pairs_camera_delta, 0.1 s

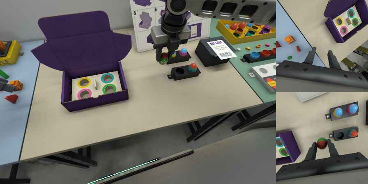R 96 -133 508, -2 45 89, 97 -20 12, 35. L -393 -21 402, 30 32 90, 83 38 -41, 40. Base. Head -17 57. Camera 477, 0 -54 -84

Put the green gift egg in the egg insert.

R: position x=-52 y=+11 z=-12 rotation rx=+0.0 ry=-0.3 rz=+0.0 grip=-3 | L: position x=+0 y=+0 z=+0 | base forward=+0 left=+0 turn_left=+0.0
